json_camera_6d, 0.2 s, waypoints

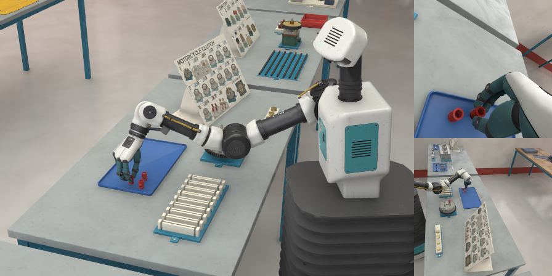R -256 129 1914, -1 88 47, -61 36 -70, 11, tips 15 33 125, 25 59 126, 7 59 125, -10 43 56, -22 42 50. Base. Camera 1054, 1 -88 -47
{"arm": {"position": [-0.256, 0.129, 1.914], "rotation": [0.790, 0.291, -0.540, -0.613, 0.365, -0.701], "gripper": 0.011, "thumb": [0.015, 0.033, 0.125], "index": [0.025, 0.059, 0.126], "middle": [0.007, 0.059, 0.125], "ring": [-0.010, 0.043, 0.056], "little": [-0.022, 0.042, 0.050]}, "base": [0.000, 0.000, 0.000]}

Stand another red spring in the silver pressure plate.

{"arm": {"position": [-0.257, 0.123, 1.911], "rotation": [0.790, 0.291, -0.540, -0.613, 0.364, -0.701], "gripper": 0.000, "thumb": [0.016, 0.045, 0.121], "index": [0.023, 0.051, 0.123], "middle": [0.006, 0.054, 0.123], "ring": [-0.010, 0.043, 0.056], "little": [-0.021, 0.041, 0.051]}, "base": [0.000, 0.000, 0.000]}
